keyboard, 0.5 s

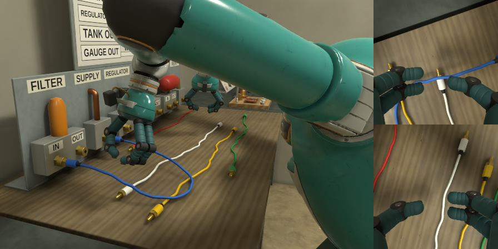R 61 233 1053, -1 93 37, 100 4 -6, 30, tips 0 -24 130, 12 23 131, -12 23 130. L -131 234 575, -28 93 -24, -73 -5 68, 30, tips 0 24 130, 12 -23 131, -12 -23 131. Base. Camera 325, 0 26 97, 100 -1 0

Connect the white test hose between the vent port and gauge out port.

R> d39 f9 w56 i5 e17 l3 L> d13 f9 s6 k6 q14 j1 x1
